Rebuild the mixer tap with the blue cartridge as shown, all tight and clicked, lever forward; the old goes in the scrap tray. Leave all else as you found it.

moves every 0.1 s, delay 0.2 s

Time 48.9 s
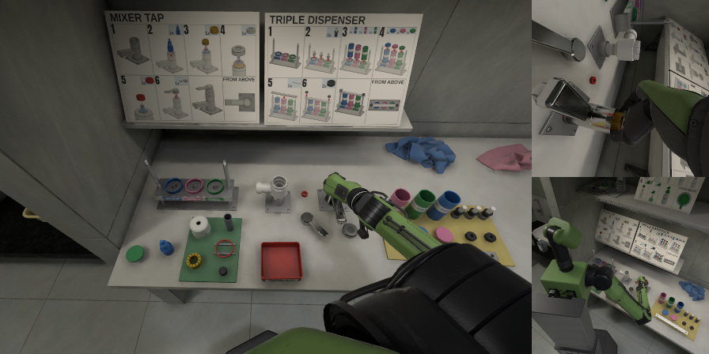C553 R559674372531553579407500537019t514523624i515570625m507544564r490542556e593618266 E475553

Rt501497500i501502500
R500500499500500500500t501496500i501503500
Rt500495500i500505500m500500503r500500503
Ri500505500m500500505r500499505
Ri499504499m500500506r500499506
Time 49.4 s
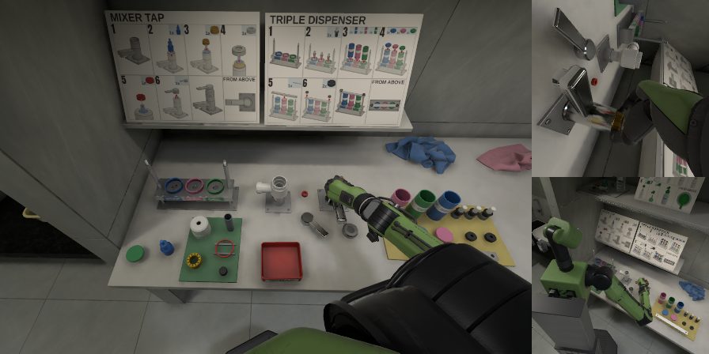C553 R560674371524547585404500528024t515520624i516574626m507544566r490541557e595617264 E475553

R499499501498503500500m500500505r500500505
R498498502494508502500i499499500r500500504
R497497504487521506500m499500502
R496497505481534510500
R495496506479542515500m500500501
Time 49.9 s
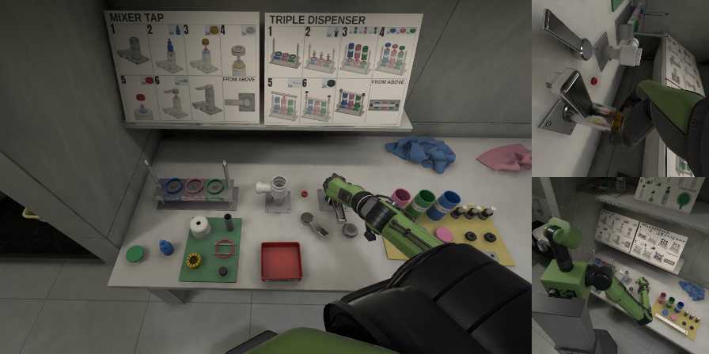C553 R559674371530553579407500536029t515517624i515578625m507544573r490540565e595617265 E475553

R497496506481546518500
R500496506484548520500
R502496505488549522500
R504497505492549524500
R505498504497549524500
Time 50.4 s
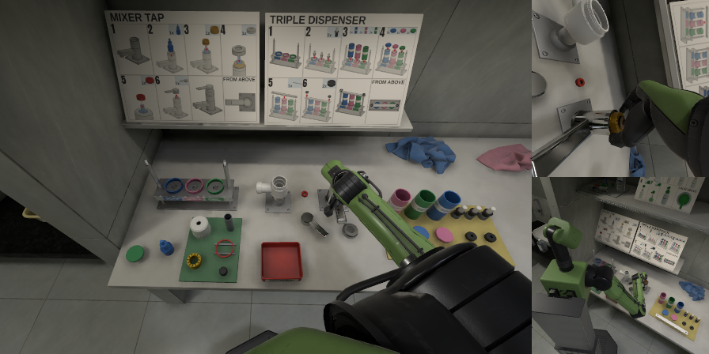C553 R559674372548585522460499592029t515517624i515577625m506543574r490540566e582626274 E475553

R506498502501550523500
R506499500505550523500
R506500499511548523500
R506500497516546523500t500501500i500498500
R506501496518536521500t500505500i500495500
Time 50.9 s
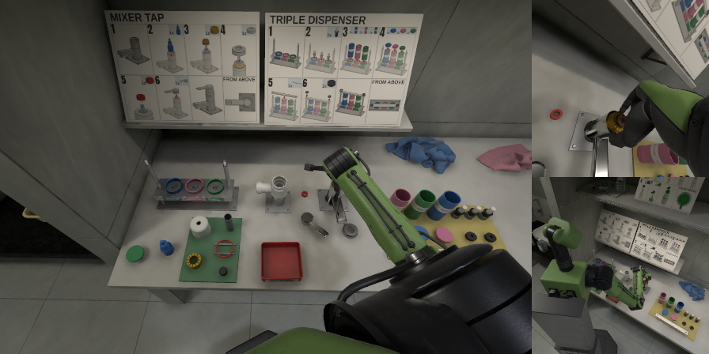C553 R559673372511599495547500588029t515517624i514577625m507543574r490540566e573627285 E475553

R504500497517522516500i500495500
R502499497511510509500t500504500i500495500
Rt500503500i500495500
R498500502496496496500t500503500
R497500504488489490500t500503500i500499500
